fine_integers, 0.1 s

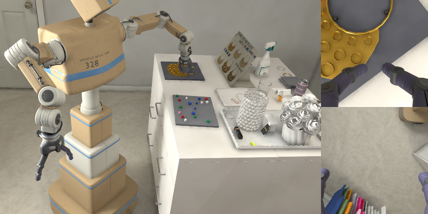R 405 -524 176, 0 0 -100, 0 100 0, 126, tips 0 -74 146, 0 74 147. L 195 702 58, -7 36 -93, 98 18 0, 20, tips 0 19 146, 0 -18 147. Base. Camera 1188 -994 1071, -47 68 -56, 78 62 9
40498,-52434,17648,2,-31384,-7,12610,0,-7439,14612,0,7363,14674,19503,70218,5824,-18090,-21745,-3449,1964,0,1858,14627,0,-1766,14673,0,0,0

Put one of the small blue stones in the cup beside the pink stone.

40504,-52439,17635,4,-31394,-27,12610,0,-7436,14613,0,7360,14675,23410,66613,5726,-20256,-20731,-3131,2010,0,1857,14632,0,-1818,14667,-1,4,1
